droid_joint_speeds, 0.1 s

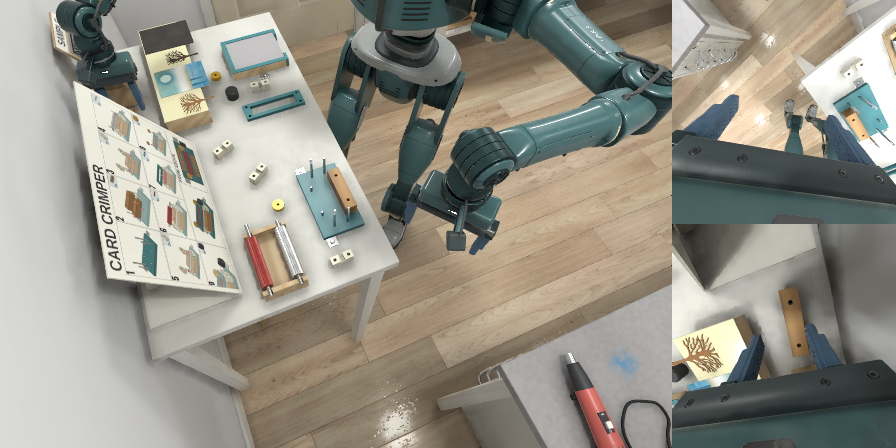R joints 103 68 -120 75 -72 66 -45, 496 -480 84, 13 14 -98, 72 -69 -1, 54. L joints 98 53 -90 91 -85 96 -142, 499 299 202, 0 0 -100, 0 -100 0, 110. Torso joints 423. Base. Camera 860 286 832, -40 -22 -89, -49 87 1

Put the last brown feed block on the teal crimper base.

[-0.23, -0.12, 0.02, -0.19, 0.09, -0.16, -0.11, 0.51, 0.00, -0.01, 0.00, -0.01, 0.00, 0.00, -0.01, 0.00, 0.000, 0.000, 0.000, 0.00]
